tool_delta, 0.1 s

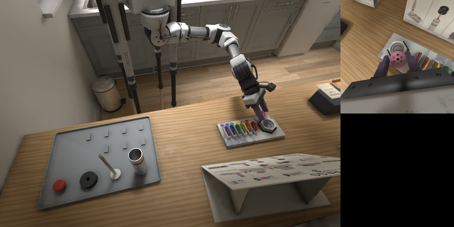R 405 565 446, 55 73 -40, -59 0 -81, 45. Base. Camera 1533, -1 78 62, 100 1 0

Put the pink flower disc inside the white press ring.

R514501522500500500490
